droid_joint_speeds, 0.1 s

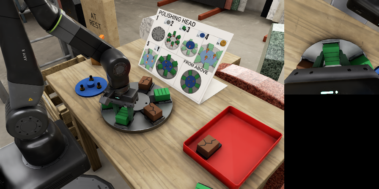R joints 10 19 119 1 41 -41, 345 -116 52, 1 1 -100, -50 86 0, 44. Torso joints 415. Base. Camera 67 -642 631, 44 63 -64, 79 -61 -6

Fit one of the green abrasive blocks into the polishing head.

[0.00, 0.00, 0.00, 0.00, 0.00, 0.00, 0.42, 0.000, 0.000, 0.000, 0.00]
